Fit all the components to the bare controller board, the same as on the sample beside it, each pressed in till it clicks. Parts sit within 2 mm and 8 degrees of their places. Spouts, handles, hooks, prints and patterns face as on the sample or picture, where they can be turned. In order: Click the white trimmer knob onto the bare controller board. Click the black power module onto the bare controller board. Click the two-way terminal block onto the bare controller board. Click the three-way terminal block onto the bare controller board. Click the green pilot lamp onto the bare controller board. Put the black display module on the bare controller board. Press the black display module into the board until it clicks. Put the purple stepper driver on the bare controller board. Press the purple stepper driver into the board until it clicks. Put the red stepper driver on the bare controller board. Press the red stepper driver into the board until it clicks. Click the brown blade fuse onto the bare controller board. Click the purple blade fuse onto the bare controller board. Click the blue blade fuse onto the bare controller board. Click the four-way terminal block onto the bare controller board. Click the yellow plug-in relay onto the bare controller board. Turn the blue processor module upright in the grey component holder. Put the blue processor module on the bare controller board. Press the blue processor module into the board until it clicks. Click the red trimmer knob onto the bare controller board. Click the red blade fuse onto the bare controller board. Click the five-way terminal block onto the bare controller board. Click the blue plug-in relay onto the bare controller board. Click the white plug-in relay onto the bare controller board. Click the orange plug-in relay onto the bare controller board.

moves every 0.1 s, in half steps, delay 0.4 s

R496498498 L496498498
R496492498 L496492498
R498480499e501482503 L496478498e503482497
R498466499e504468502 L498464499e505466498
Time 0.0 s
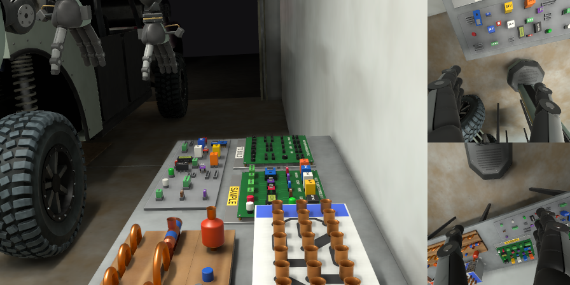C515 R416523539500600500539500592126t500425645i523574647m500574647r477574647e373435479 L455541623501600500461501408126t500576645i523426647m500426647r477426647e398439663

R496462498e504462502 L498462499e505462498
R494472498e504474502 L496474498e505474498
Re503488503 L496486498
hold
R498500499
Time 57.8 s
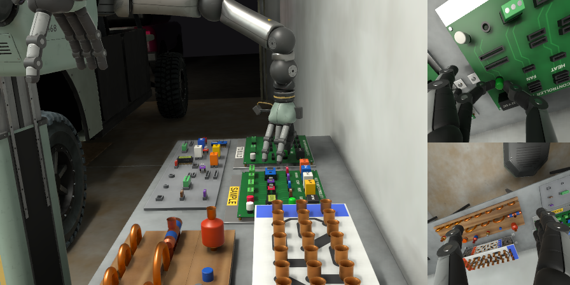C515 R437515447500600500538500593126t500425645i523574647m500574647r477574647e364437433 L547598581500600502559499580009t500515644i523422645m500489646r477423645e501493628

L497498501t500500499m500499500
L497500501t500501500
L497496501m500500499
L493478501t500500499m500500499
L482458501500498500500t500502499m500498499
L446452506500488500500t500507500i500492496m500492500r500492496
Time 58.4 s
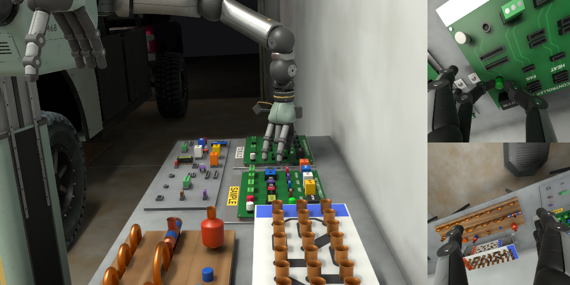C515 R436515448500600500537500593126t500425645i523574647m500574647r477574647e364437433 L547598582501600501559499580011t500517645i523422645m500487647r477423645e501492629

L407462512500480500500t500511501i500486492m500488501r500486493e486482566
L382478514501474498500t500513501i500486492m500487501r500486492e479492573
L371492514500472500500i500487491m500490500r500484490e479502561
L367500515499472502500t500505500i500489492r500488491
L367500515499470502500i500491493r500491493
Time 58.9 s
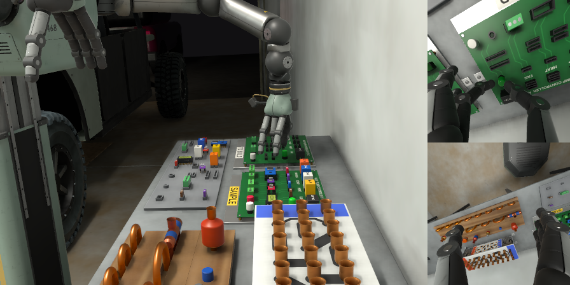C515 R436515447500600500537500593126t500425645i523574647m500574647r477574647e364437433 L541591582501600502556498583018t500520644i523420644m500484646r477421644e500489634

L369500513500470500500e487498527
L367500513500472500500e492494514
L376502512499474502500i500498499r500499499e495500507
L390506511501476503500r500499499e500514500
L412514509499480502500e500520496
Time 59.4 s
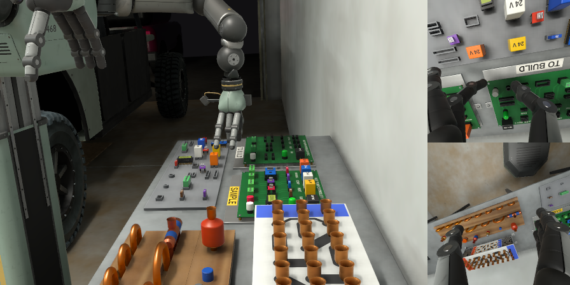C515 R436515448500600500537500593126t500425645i523574647m500574647r477574647e364438433 L508589586502600501533499594043t500531645i523401632m500471646r477400631e494489652

L435524506499486502500e501524492
L462526504500492500500i500499499e502522490
L484524502i500498498
L497514501
hold
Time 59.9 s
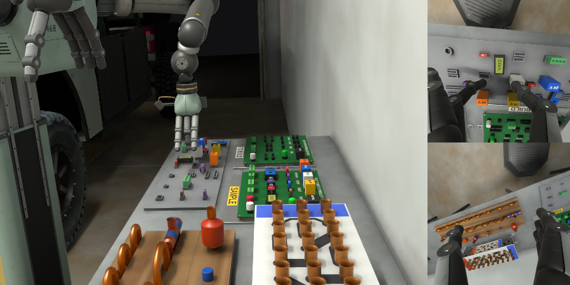C515 R436515448500600500537500593126t500425645i523574647m500574647r477574647e364437433 L477590590502600501510499599043t500532645i523398630m500470646r477398629e493491654

L499500502
hold
Lt500498500i500498498m500501500
L499500502t500495500m500505500
L498504499500498500500
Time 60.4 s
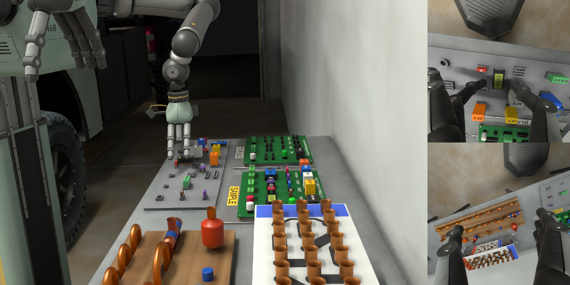C515 R436515448500600500537500593126t500425645i523574647m500574647r477574647e364437433 L472595590502600501507499600043t500532645i523399631m500470646r477398629e493495653

L498510499t500495500i500498498m500505500
L497514501t500497499m500504499r500501501
L497518501t500492498i500501500m500512497r500505504
L497520501499500502500t500499500i500498498m500501500r500499500
L499516502t500496499i500498498m500505499r500501501
L499510502t500502501m500495502r500497498
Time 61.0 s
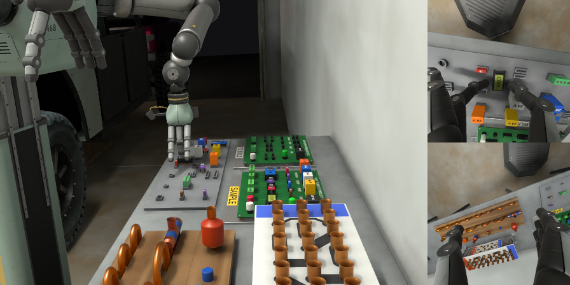C515 R436515448500600500537500593126t500425645i523574647m500574647r477574647e364437433 L472597590502600501506499600033t500527645i523400631m500476646r477398629e493495653

Li500496496
hold
hold
L499500502t500497500i500495496m500504500
L498500504t500496500m500505500
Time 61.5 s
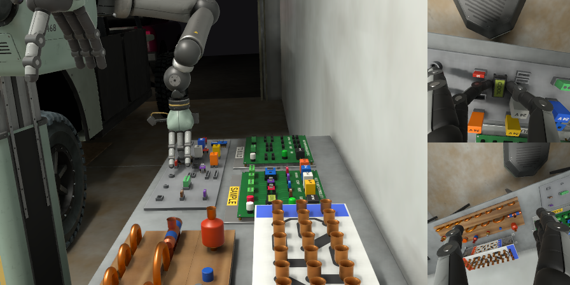C515 R436515448500600500537500593126t500425645i523574647m500574647r477574647e364437433 L472601590501600501506499600026t500523644i523402633m500480646r477398630e493498653

Lt500496500m500505500
Lt500496500m500505500
Lt500500501m500501499
Lt500496499i500500499m500508497r500501501
L499496502t500491497i500503503m500515494r500505504
L499476502t500487495i500506505m500519493r500507506
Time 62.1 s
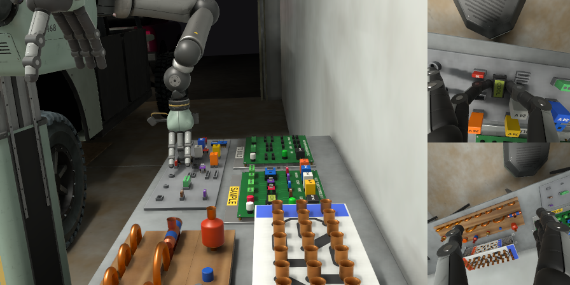C515 R436515448500600500537500593126t500425645i523574647m500574647r477574647e364437433 L472601591501600501506499600023t500522645i523399631m500481647r477397629e493498653

L504454502500506500500i500507505r500506505
L532440500500526500500t500487495i500507505m500518493r500506505
L568438498500548500500i500507505r500506505
L597458496500570500500i500507504r500507505
L611482498500582500500i500506504e504470495
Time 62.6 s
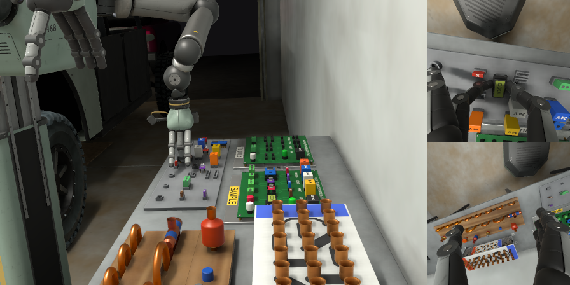C515 R436515448500600500537500593126t500425645i523574647m500574647r477574647e364437433 L472599591501600501506499600019t500521645i523402634m500484646r477401632e493497653

L620494497500588500500e510472487
Re502500501 L620498497501590498500i500505503r500503502
L623498496501592498500i500503501
L619496495501588498500
L607504498500582500500i500502501
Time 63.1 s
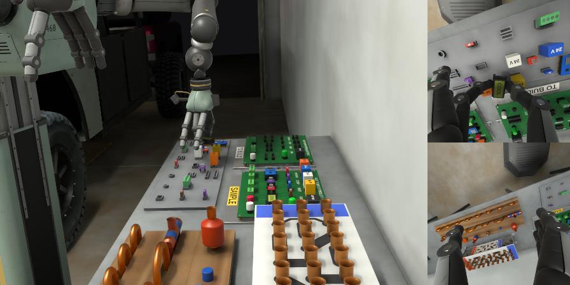C515 R436515448500600500537500593126t500425645i523574647m500574647r477574647e364437433 L492588589500600501553499585019t500520644i523413641m500483646r477410639e493487656

L597508496498574499500i500504502
L574522498499558497500
L548534500501538498500
L523534501501520498500
L506526500
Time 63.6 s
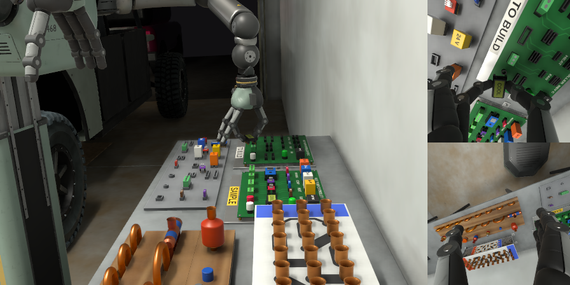C515 R436515448500600500537500593126t500425645i523574647m500574647r477574647e364437433 L524588588500600502598499520019t500520644i523417643m500483646r477413641e497482646

L497514501
hold
hold
hold
L499500502
